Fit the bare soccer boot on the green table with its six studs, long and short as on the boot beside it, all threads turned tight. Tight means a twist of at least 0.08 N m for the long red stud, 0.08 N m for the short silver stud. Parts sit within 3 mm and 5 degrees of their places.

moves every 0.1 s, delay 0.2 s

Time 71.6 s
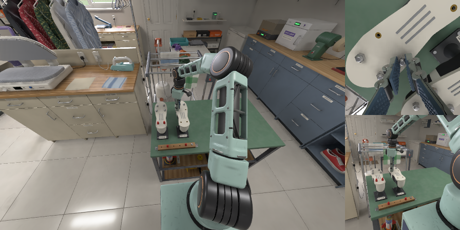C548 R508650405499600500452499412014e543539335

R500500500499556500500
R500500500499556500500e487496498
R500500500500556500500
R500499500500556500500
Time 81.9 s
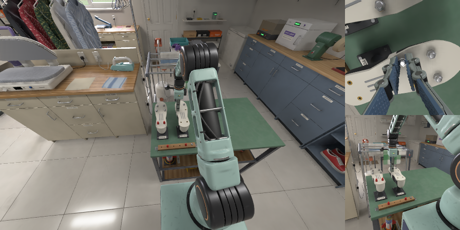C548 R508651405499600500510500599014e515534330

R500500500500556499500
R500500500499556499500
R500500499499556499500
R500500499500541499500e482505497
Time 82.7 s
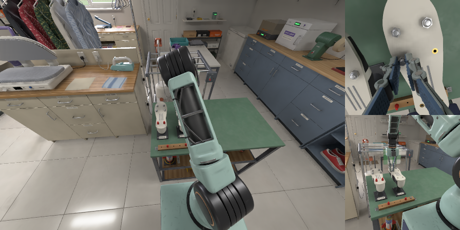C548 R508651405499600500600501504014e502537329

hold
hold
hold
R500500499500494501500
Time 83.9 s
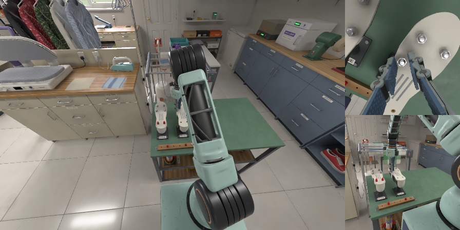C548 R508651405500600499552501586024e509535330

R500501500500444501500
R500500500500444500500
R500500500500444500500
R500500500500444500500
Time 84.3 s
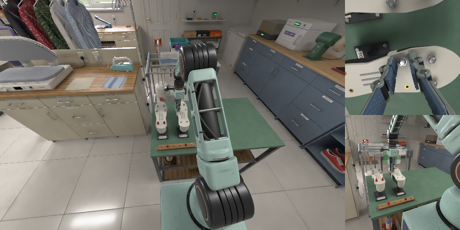C548 R508651405499600499471500596024e516534331

R500500500500444500500
R500500499500444500500
R500500500500444500500
R500501500500444501500
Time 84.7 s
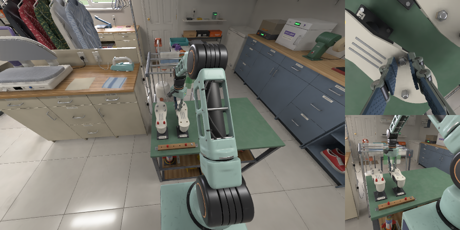C548 R508650405500600500409500542024e523534332

R500501500500445501500
R501500500500444500500e520505503
R500499500500444500500
R500500500500444500500
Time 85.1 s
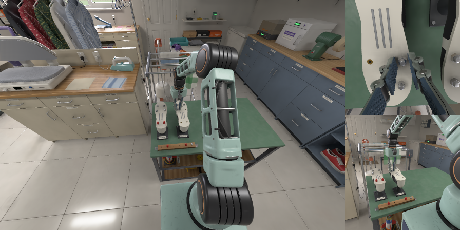C548 R508651405499600500408499461024e530535333

R500500500500445500500
R500500500500444500500
R500500500500444500500
R500501500500444500500
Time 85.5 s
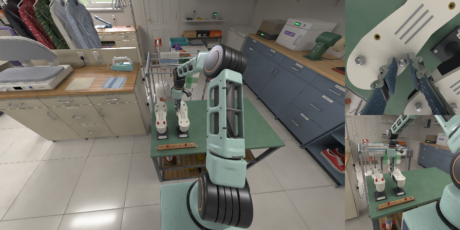C548 R508650405499600500467499406024e537537334

R500501500500444500500
R500500500500444500500
R500500500500444500500
R500500500500444501500e517511503
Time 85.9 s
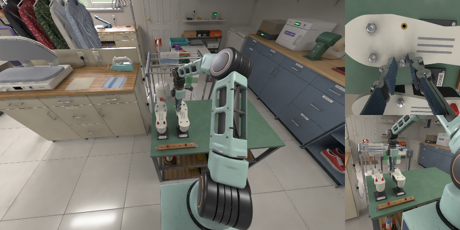C548 R508650405500600500548500412024e544540335

R500500500500444501500
R500500500500449500500
R499500500500469500500
hold
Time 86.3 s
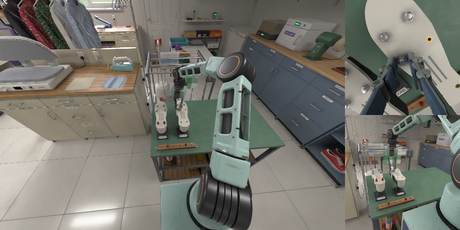C548 R508650405499600500597501477024e550545336

hold
R500500500500500500476
hold
hold
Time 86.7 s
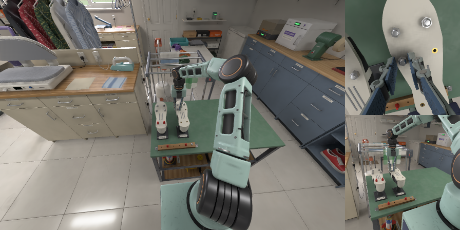C548 R508650405499600499600501504024e551546337

hold
hold
hold
hold
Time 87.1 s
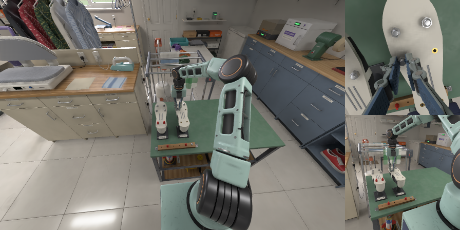C548 R508650405499600499600501504014e551546337

R500500500500515500500
R500500500500537500500
R500500500500550500500
R500500500500554500500e490492498
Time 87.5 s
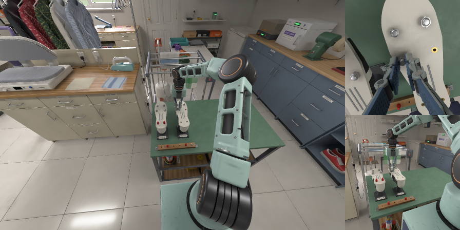C548 R508650405499600499600501496014e551546336

R500500500500555500500
R500500500500555500500
R500500500500555499500
R500500500500555500500
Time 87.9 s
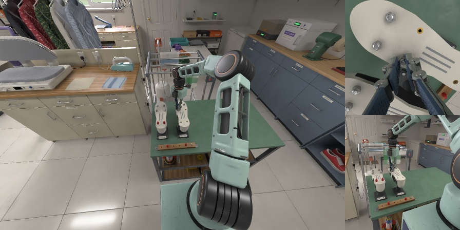C548 R508650405499600500568500427014e546542335

R500500500500555500500
R500500500499554499500
R500500500499555500500
R500500500500555500500
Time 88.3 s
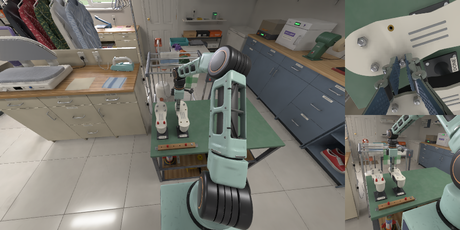C548 R508650405499600500493500400014e540538334

R500500501500555500500
R500500501500555500500
R500500501500554499500e486498498
R500500501500554499500
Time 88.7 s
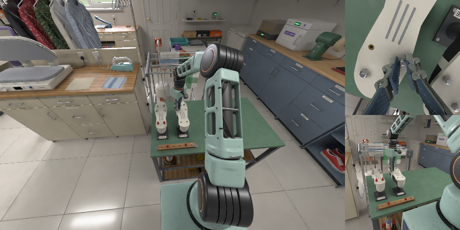C548 R508650405499600500422499438014e533536333

R500500501500555500500
R500500501500555500500
R500500501500555500500
R500500501500554500500
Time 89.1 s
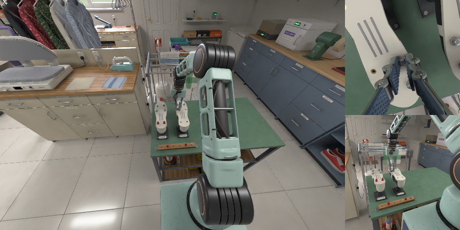C548 R508650405499600500401499514014e526534332

R501500501500554500500
R501500501500555500500
R501500501500555499500
R501500501500555499500
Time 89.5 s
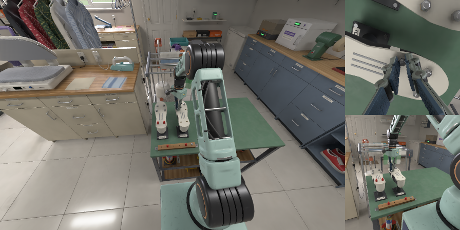C548 R508650405499600500443500582014e519534331

R501500501500555500500
R501500500500555500500
R501500500500555499500
R501500500499555499500
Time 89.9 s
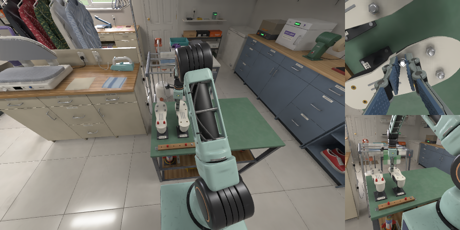C548 R508650405499600500521500598014e512534330

R501500500499555500500e487504499
R500500500500554500500
R500500500500546499500
R500501500500532499500
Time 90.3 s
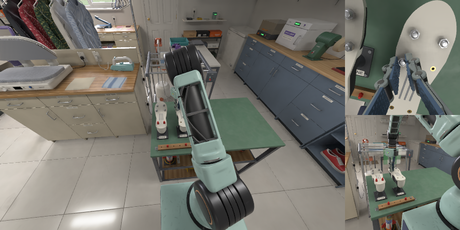C548 R508651405499600500586501551014e505536329

R500500500500518500500
R500500500500507500500
R500500500500502500500
hold
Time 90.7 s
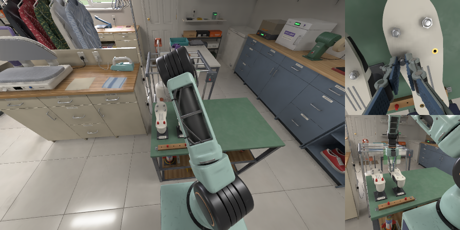C548 R508651405499600500600501503014e501537329

R500500500500501500510
Re495502500
hold
hold
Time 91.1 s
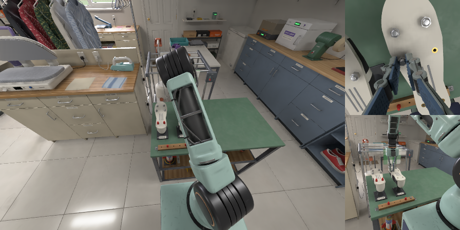C548 R508651405499600500600501502019e501537329

hold
R500496500500499500500e494501498
R500490500500498500500e494499496
R502482495500485500500
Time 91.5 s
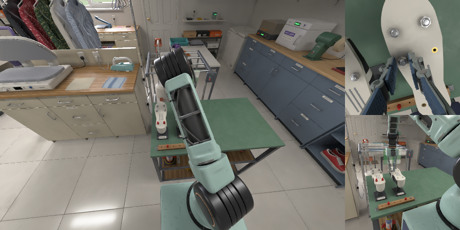C548 R508651405499600500600501501024e499538329

R506475488500465500500
R511477476500452500500
R516488463500448500500
R520496456500447500500
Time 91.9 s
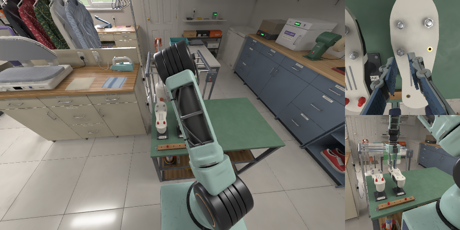C548 R510642401499600500593501535024e500533325

R521499454500448500500
R521500454499449500500
R521500454499448499500
R521500454499448499500
